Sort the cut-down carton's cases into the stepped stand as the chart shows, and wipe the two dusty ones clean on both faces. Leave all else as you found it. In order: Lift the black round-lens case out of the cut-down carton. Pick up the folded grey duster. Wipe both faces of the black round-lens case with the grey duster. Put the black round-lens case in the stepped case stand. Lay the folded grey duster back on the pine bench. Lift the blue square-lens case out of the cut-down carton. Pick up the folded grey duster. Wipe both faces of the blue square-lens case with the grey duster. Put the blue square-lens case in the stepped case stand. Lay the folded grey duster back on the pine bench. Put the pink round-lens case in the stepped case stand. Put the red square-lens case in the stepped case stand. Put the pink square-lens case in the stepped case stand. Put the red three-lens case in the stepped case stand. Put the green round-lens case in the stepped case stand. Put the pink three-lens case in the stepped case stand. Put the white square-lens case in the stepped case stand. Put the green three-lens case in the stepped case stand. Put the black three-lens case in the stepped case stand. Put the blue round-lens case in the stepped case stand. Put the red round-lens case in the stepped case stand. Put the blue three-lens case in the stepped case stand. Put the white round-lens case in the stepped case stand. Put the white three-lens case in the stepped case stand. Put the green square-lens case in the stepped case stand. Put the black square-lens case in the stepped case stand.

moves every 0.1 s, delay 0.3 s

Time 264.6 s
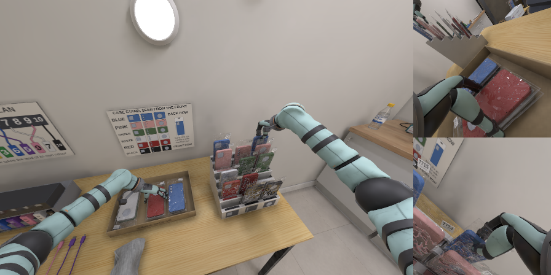C535 R566594386496599510482489598007t512527604i520545606m505547605e600571292 L438663349502600500403502475081t512511603i518411604m503411606e396601278 E506532

Rt501500500i500499500m500499500 Lt500487502i500511501m500511500
Rt500499500i500501500m500501500 Lt500490501i500511501m500511500
Rt500499500i500502500m500502500 Lt500501500i500499500m500498500
Rt500498500i500503500m500503500 Lt500497501i500500501m500498500
Rt500498500i500503500m500503500 Lt501494502i500501501
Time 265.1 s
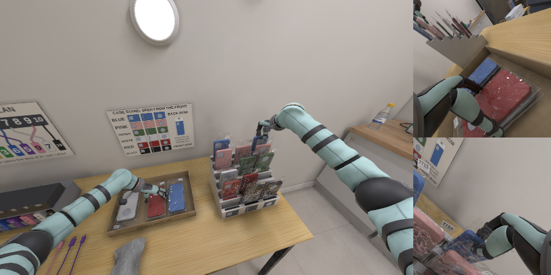C535 R566594386496599510482489598009t512525605i520546606m505547605e599571292 L438662349502600500403502475077t512507604i518417605m503417605e396601278 E506532

Rt500492500i500512500m500509500 Lt500492502i500505501m500504500
Rt501488500i499513499m500514500 Li500506501
Rt501485500i500518499m500517500 Lm500503500
Rt500491500 Lt500491502m500503500
